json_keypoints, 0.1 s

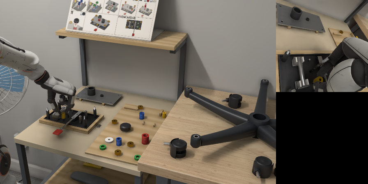R 527 66 59, -1 1 -100, 80 -60 -2, 3, tips 21 48 176, 23 81 178, 9 64 89, -15 61 80, -31 59 73. Base. Camera -494 -786 785, 81 39 -44, 43 -90 1
{"arm": {"points": [528.3, 65.0, 178.8, 517.4, 73.2, 59.0, 536.1, 59.3, 58.6], "thumb": [20.7, 47.8, 176.2], "index": [22.6, 80.8, 177.9], "middle": [9.4, 64.1, 89.2], "ring": [-14.5, 60.5, 79.9], "little": [-31.1, 59.3, 72.6]}, "base": [0.0, 0.0, 0.000]}

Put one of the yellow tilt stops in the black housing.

{"arm": {"points": [527.7, 64.4, 173.3, 518.2, 71.7, 53.5, 534.3, 59.8, 53.2], "thumb": [22.5, 59.4, 172.9], "index": [24.1, 68.8, 174.0], "middle": [9.3, 63.6, 89.2], "ring": [-14.7, 60.2, 80.3], "little": [-30.1, 58.8, 73.0]}, "base": [0.0, -0.1, 0.000]}
